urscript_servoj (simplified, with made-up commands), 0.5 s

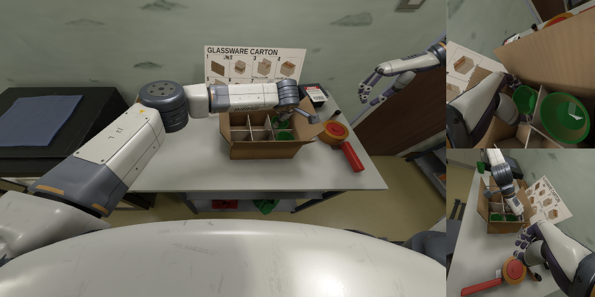R joints 63 67 -36 71 110 -104 -46, 498 -458 247, -21 12 -97, 51 86 0, 10, tips 15 34 124, 21 59 125, 4 59 125, -12 60 122, -28 62 109. L joints 82 -12 -93 67 53 -61 44, 554 -239 87, 9 9 -99, -74 68 -1, 67, tips 15 -6 124, 24 -88 126, 6 -87 125, -10 -42 56, -22 -42 51. Torso joints 698. Base. Head 0 57. Camera 119 0 556, 54 0 -84, 0 -100 0
right: servoj([1.1081, 1.1721, -0.6210, 1.2437, 1.9118, -1.8086, -0.8052])
right: rq_move(228)
right: set_thumb([0.015, 0.034, 0.124])
right: set_index([0.021, 0.059, 0.125])
right: set_middle([0.004, 0.059, 0.125])
right: set_ring([-0.012, 0.060, 0.122])
right: set_little([-0.028, 0.062, 0.109])
left: servoj([1.4276, -0.2070, -1.6308, 1.1772, 0.9199, -1.0629, 0.7720])
left: rq_move(77)
left: set_thumb([0.015, -0.006, 0.124])
left: set_index([0.024, -0.088, 0.126])
left: set_middle([0.006, -0.087, 0.125])
left: set_ring([-0.010, -0.042, 0.056])
left: set_little([-0.022, -0.042, 0.051])
set_torso([0.698])
set_base([0.000, 0.000, 0.0000])
set_head([-0.0001, 1.0005])

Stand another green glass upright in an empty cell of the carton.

right: servoj([1.1073, 1.1740, -0.6202, 1.2473, 1.9133, -1.8079, -0.8033])
right: set_middle([0.004, 0.060, 0.125])
left: servoj([1.4976, -0.2029, -1.5609, 1.2001, 0.9807, -1.1378, 0.7370])
left: rq_move(56)
left: set_thumb([0.015, -0.002, 0.124])
left: set_index([0.024, -0.094, 0.125])
left: set_middle([0.006, -0.094, 0.125])
left: set_ring([-0.010, -0.042, 0.059])
left: set_little([-0.022, -0.042, 0.053])
set_head([0.0009, 1.0001])
